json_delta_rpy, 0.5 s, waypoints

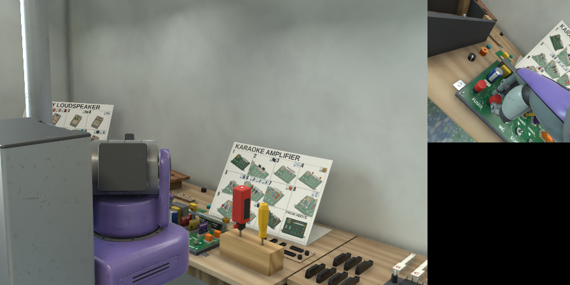R 482 413 54, -2 1 -100, 99 16 -2, 13, tips 15 33 122, 24 61 122, 6 61 123, -8 28 65, -16 31 57. Base. Camera -525 -779 646, 72 67 -21, 68 -73 3

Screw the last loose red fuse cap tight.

{"arm": {"position": {"x": 1.3, "y": 0.7, "z": 1.0}, "rotation": {"roll": -0.4, "pitch": -1.1, "yaw": -64.7}, "grip": 0.00, "thumb": {"thumb_x": 3.0, "thumb_y": 15.5, "thumb_z": -5.8}, "index": {"index_x": -1.4, "index_y": -6.9, "index_z": -1.8}, "middle": {"middle_x": -0.6, "middle_y": -7.7, "middle_z": -3.6}, "ring": {"ring_x": -0.3, "ring_y": 0.0, "ring_z": -1.0}, "little": {"little_x": 0.6, "little_y": 0.0, "little_z": 0.5}}, "base": {"forward": -0.1, "left": -0.1, "turn_left": 0.0}}
